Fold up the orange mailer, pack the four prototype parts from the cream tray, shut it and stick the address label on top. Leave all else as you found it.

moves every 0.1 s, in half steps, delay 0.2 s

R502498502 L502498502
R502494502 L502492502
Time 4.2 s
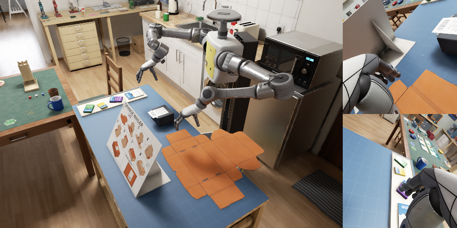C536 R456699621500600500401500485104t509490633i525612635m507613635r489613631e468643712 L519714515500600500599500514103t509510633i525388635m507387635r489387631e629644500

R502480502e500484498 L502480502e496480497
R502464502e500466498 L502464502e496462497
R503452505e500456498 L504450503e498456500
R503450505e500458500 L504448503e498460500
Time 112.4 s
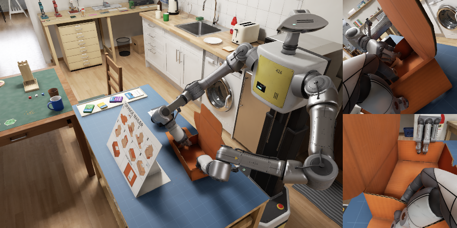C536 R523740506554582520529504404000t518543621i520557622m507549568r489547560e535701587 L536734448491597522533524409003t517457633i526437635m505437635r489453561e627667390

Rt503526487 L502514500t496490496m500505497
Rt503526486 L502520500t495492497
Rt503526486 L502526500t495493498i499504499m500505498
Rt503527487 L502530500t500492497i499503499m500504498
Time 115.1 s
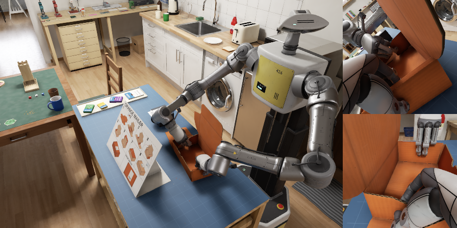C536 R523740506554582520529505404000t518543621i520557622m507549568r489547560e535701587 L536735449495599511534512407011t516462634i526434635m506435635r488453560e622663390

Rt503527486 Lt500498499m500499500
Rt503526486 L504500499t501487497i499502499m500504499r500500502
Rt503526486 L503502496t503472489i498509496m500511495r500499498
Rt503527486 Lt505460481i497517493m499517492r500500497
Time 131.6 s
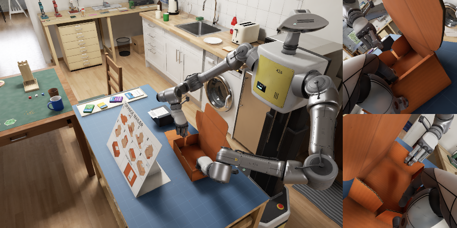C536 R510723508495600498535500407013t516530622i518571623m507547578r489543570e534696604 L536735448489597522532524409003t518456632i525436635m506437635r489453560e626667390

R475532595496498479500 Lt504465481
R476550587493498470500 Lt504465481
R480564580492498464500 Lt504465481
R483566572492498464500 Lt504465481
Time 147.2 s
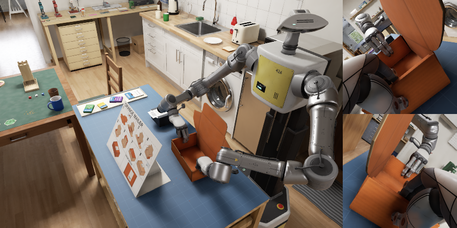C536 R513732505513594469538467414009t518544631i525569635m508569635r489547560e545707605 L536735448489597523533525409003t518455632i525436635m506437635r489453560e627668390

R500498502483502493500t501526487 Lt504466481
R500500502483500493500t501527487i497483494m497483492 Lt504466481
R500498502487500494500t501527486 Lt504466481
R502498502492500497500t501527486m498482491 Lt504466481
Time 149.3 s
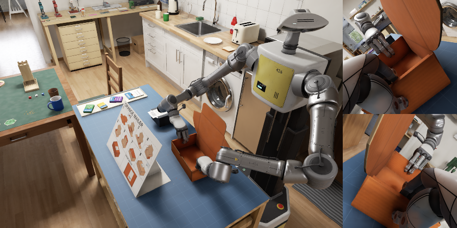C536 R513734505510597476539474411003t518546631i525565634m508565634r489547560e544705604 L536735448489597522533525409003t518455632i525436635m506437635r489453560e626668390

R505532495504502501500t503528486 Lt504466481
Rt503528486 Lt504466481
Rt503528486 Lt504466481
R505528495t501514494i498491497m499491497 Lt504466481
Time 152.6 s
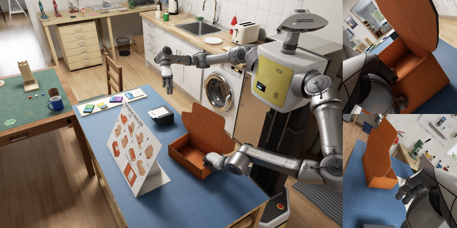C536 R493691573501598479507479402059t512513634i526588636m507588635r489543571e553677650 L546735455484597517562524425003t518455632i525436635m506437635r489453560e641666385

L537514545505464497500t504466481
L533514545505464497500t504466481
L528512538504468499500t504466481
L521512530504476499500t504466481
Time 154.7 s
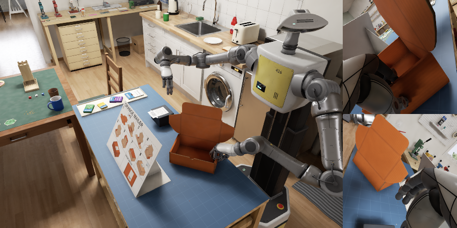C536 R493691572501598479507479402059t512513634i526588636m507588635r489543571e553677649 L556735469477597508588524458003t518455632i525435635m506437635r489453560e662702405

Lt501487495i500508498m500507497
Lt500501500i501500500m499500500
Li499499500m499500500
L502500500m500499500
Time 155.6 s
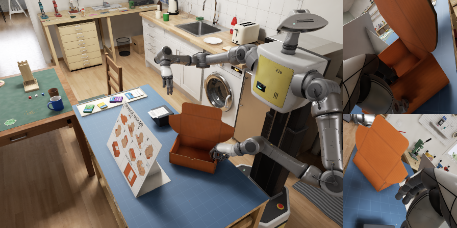C536 R493691573501598479507479402059t512513634i526588636m507588635r489543571e553677650 L556735469477597509588524459009t517459632i524432635m506434635r489453560e662702405

Li501498501m500497501r500501508
Li500501500r500501507
Li500502500r500500507
Lr500500508
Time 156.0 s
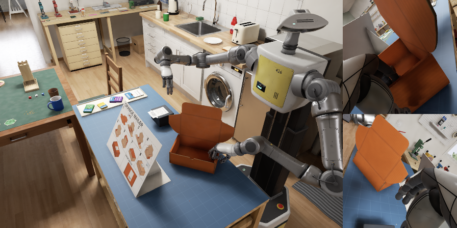C536 R493691573501598479507479402059t512513634i526588636m507588635r489543571e553677650 L556735469477597509588525459031t515473634i525425636m506426636r489456568e662702405

L502502500t500501500i500499500m501499499
L502494500505500497500t500503501i500497500m501497500
L504482503t500503500m500497500
L504460501r500499501
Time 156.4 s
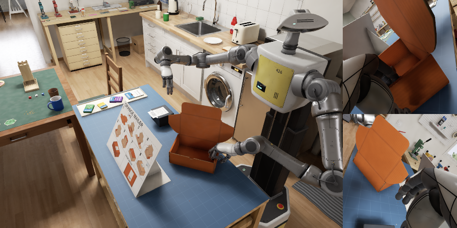C536 R493691573501598479507479402059t512513634i526588636m507588635r489543571e553677650 L556734469477597509588525459031t515473634i525426636m507426635r489457575e662702405

L504438501t500498500i500501500m500501500r500500496
L496426499500506500500t500494499i500503499m500503499r500500495
L488426498500516498500t500499500i500501500m500501500
L478448496498530498500m500501500
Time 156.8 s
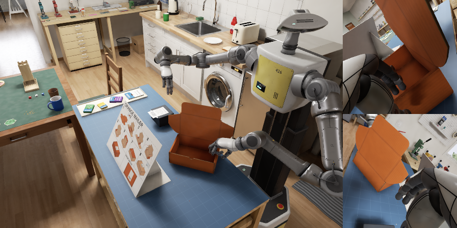C536 R493691573501598479507479402059t512513634i526588636m507588635r489543571e553677650 L557725470478597511588524459034t514474634i525424636m507424635r489456574e660699402

L469476494496542497500t500502500
L465490494498548498500i500501500
L463494493498548500500i500501500
L463496491498548500500
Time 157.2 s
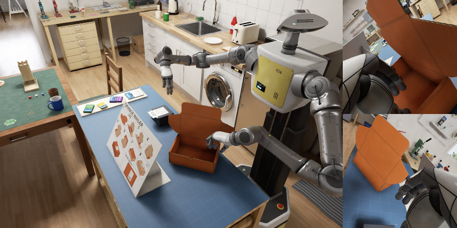C536 R493691572501598479507479402059t512513634i526588636m507588635r489543571e553677650 L551716469483598513575522438032t515474634i525424636m507425635r489457572e647682392

L463496491498548498500
L463496493498546498500
L462496495498546500500
L462496495496548499500
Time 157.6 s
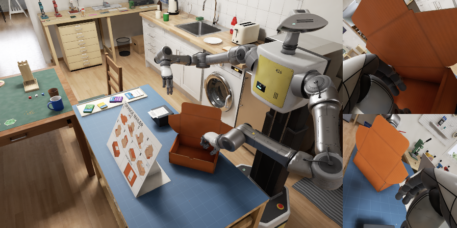C536 R493691572501598479507479402059t512513634i526588636m507588635r489543571e553677650 L543715468489598516548520415032t515474634i525425636m507425635r489457572e631662387

L462494495496548497500
L464496498496548497500
L464498498496548497500
L464498496496548497500
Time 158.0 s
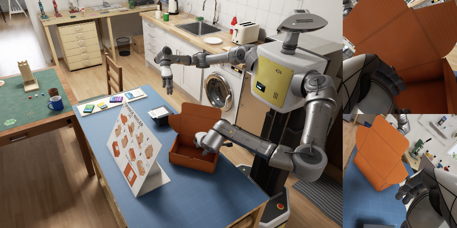C536 R493691572501598479507479402059t512513634i526588636m507588635r489543571e553677650 L534715467496598517515517403032t515474634i525425636m507425635r489457572e615658392

L464498496496546499500
L462498495494546499500
L464498496494546499500
L478498498496530499500
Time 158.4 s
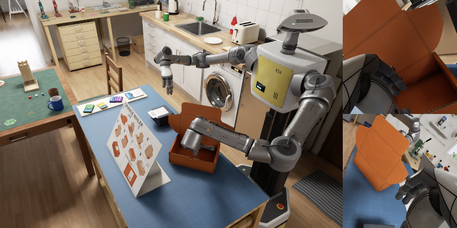C536 R493691573501598479507479402059t512513634i526588636m507588635r489543571e554677650 L526715466503599516479516404032t515474634i525425636m507425635r489457572e599658403

L494500499496512499500
hold
L505498497
hold
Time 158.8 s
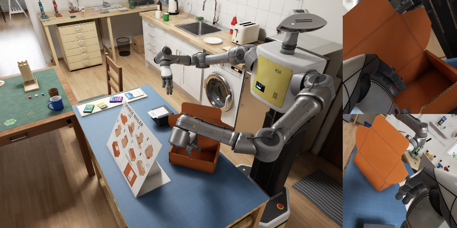C536 R493691573501598479507479402059t512513634i526588636m507588635r489543571e554677650 L522715466506599513461514409032t515474634i525425636m507425635r489457572e588657413

hold
hold
L504500499
hold
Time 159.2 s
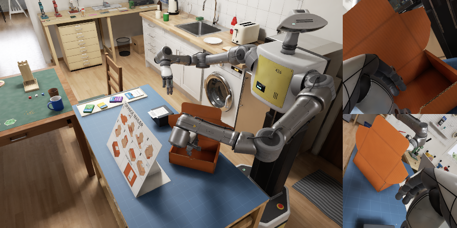C536 R493691573501598479507479402059t512513634i526588636m507588635r489543571e554677650 L522715466506599512462514409032t515474634i525425636m507425635r489457572e588657413

hold
hold
hold
L503534494502498500500t500499501i500503500m500503500
L504570491502494500500t501495501i500506500m500506500e502534513
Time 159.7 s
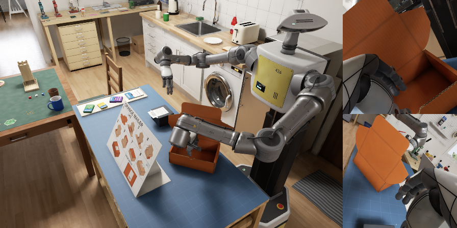C536 R493691572501598479507479402059t512513634i526588636m507588635r489543571e554677650 L522715466506599512462514409032t515474634i525425636m507425635r489457572e588657413

L503576492t501492500
L501560496500498502500t501494500i500506500m500505500
L502534498t501495500i500506500m500505500
L504512499t501496500i500506500m500505500
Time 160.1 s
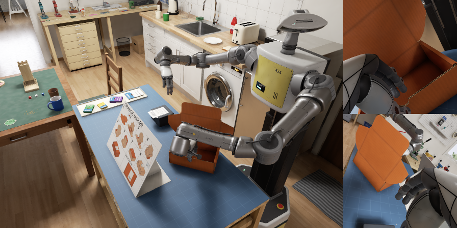C536 R493691572501598479507479402059t512513634i526588636m507588635r489543571e553677650 L522727465506599514464515408023t515470634i525430636m507431635r489457572e588663415

Lt501496500i500506500m500505500
Lt501495500i500506500m500505500
Lt501496500i500506500m500505500
Lt501496500i500506500m500505500
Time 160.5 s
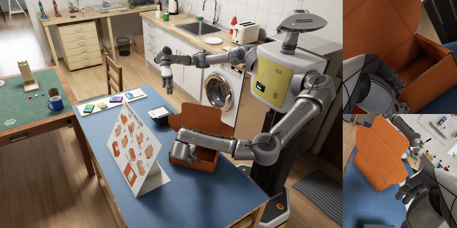C536 R493691573501598479507479402059t512513634i526588636m507588635r489543571e554677650 L522732464506599513464514408010t516464634i525438636m507436635r489457572e589665416

Lt501496500i500502499m500505500
Lt501496500m500504500
Lt501492497i499507497m500503498r500500499
Lt502477490i497515495m499510494r500500497
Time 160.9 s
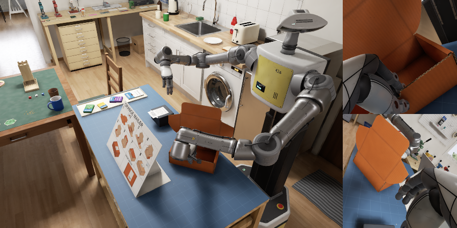C536 R493691573501598479507479402059t512513634i526588636m507588635r489543571e554677650 L522732464505599513464514408001t517460635i526443636m507442636r489457572e589665416

Lt505464480i494521491m498516489r500500497
L504496501t505461478i493522490m498517489r500500497
Lt505461478m498517489r500500497
Lt505462479i492522490r500500497
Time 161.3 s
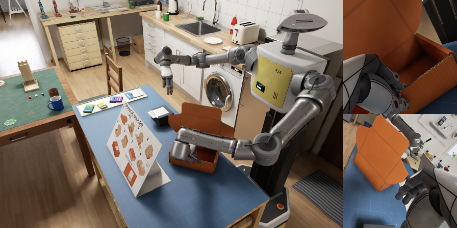C536 R493691573501598479507479402059t512513634i526588636m507588635r489543571e554677650 L522732464505599513464514408000t517458634i527444636m507444635r489456569e589665416

Lt505462479m498518489r500500497
Lt505462479i493522489r500499497
L506498499500494500500t505461478r500499497
L511498498500488502500t505461478r500499497
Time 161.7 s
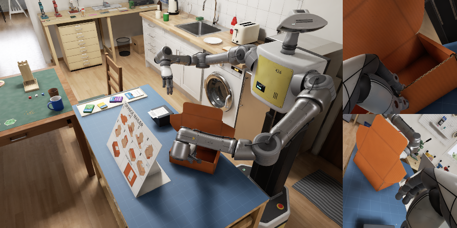C536 R493691573501598479507479402059t512513634i526588636m507588635r489543571e554677650 L522731464506599513464514408000t517457634i527445636m506444635r489456566e589665416

L517498497500480502500t505461478r500499497
L523498496502470500500t505461478
L527498497502464500500t505461478i493521490r500499499
L529498499500462500500t505461478r500499499e553502455
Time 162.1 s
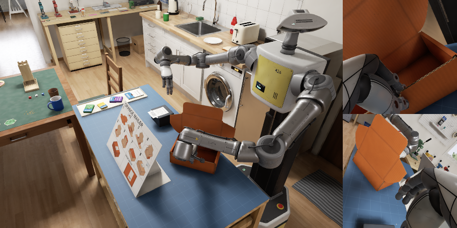C536 R493691573501598479507479402059t512513634i526588636m507588635r489543571e554677650 L523731464504599513473514405000t517458634i527446636m507444635r489455562e593666412

L528498503500462500500t505461478e550496458
L526500505502462502500t505461478
L525500507502462502500t505461478
L527498507502462500500t505461478
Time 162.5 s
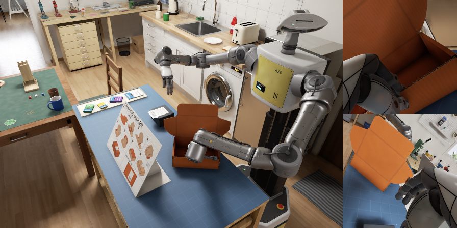C536 R493691572501598479507479402059t512513634i526588636m507588635r489543571e554677650 L529731464501599513500513401000t517457634i526445636m507444635r489454560e604666402

L527498509500462500500t505461478
L526500511500462502500t505461478
L526498515502464502500t505461478
L523498516502464502500t505461478
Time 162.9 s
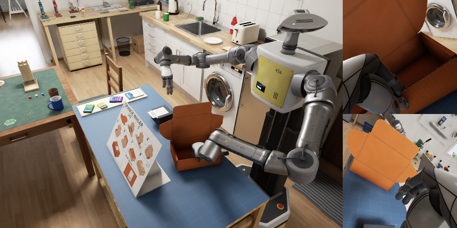C536 R493691573501598479507479402059t512513634i526588636m507588635r489543571e554677650 L534731466497599513529513405000t517457634i526445636m507444635r489454560e615666395

L523500516500462502500t505461478
L523500518500462502500t505461478
L521500520500464502500t505461478
L518500522500464502500t504461478
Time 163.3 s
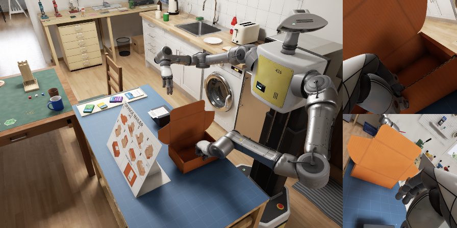C536 R493691573501598479507479402059t512513634i526588636m507588635r489543571e553677650 L538731470493599512554513417000t517457634i525445636m507444635r489454560e624669392

L518500524500462502500t504461478
L516500523500460502500t504461478
L514500525500462500500t504461478
L514502525500462500500t504461478
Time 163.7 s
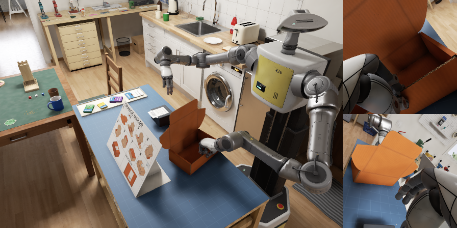C536 R493691573501598479507479402059t512513634i526588636m507588635r489543571e553677650 L542731474490599509575514435000t517457634i525445636m507444635r489454560e633684396

L511500526498462502500t504461478
L510500526498462502500t504461478
L507500528498462500500t504461478
L505500527498462500500t504461478
